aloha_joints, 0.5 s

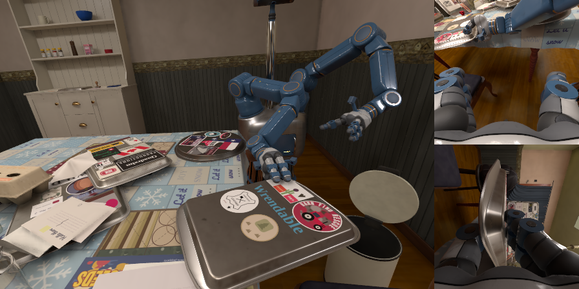R joints -34 103 -78 90 19 -59 59, 722 -204 783, 100 1 -1, 1 -4 100, 0, tips 0 -14 114, 16 4 118, -14 6 119. L joints 21 41 5 105 57 56 -59, 494 101 823, 17 -91 -38, -98 -13 -12, 115, tips 0 72 116, 15 -71 117, -15 -71 117. Torso joints 24. Camera 1192 -394 1092, -92 5 -38, 8 99 -6
[0.371, 0.716, 0.089, 1.831, 1.002, 0.981, -1.038, 1.00, 0.000, 0.072, 0.116, 0.015, -0.071, 0.117, -0.015, -0.071, 0.117, -0.589, 1.792, -1.363, 1.567, 0.332, -1.034, 1.035, 0.00, 0.000, -0.014, 0.114, 0.016, 0.004, 0.118, -0.014, 0.006, 0.119, 0.024]

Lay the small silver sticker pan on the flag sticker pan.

[0.371, 0.714, 0.089, 1.832, 1.002, 0.981, -1.037, 1.00, 0.000, 0.072, 0.116, 0.015, -0.071, 0.117, -0.015, -0.071, 0.117, -0.617, 1.765, -1.327, 1.637, 0.319, -1.073, 1.019, 0.00, 0.000, -0.001, 0.105, 0.015, -0.003, 0.113, -0.015, -0.010, 0.109, 0.024]
